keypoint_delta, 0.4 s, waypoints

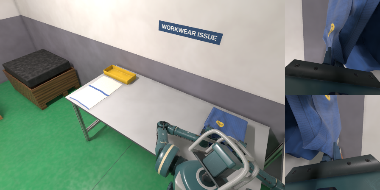R 693 1012 649, 56 36 75, 21 -93 29, 7. L 521 1013 774, 54 34 77, -20 94 -27, 9. Base. Camera 1923, 0 66 75, 100 0 0

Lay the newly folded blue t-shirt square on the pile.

R493518488501494502499502499 L493518489501494502499502499 B500500500
